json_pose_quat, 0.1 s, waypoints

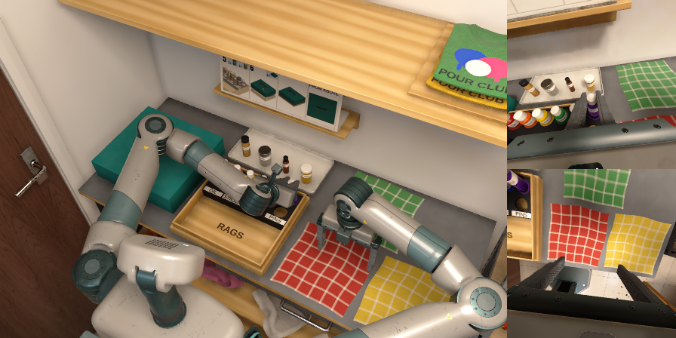R 476 -216 195, 0 0 -100, 0 -100 0, 128. L 671 49 129, 79 0 -61, 0 -100 0, 22. Base. Camera -209 -431 1404, 52 37 -77, 51 -86 -7
{"right": {"position": [0.476, -0.216, 0.195], "rotation": [0.000, -1.000, 0.000, 0.001], "gripper": 0.128}, "left": {"position": [0.671, 0.049, 0.129], "rotation": [0.001, -0.898, -0.001, -0.441], "gripper": 0.022}, "base": [0.000, 0.000, 0.000]}

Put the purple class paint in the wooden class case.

{"right": {"position": [0.476, -0.215, 0.195]}, "left": {"position": [0.671, 0.049, 0.117], "rotation": [0.001, -0.899, 0.002, -0.437], "gripper": 0.020}, "base": [0.000, 0.001, 0.000]}
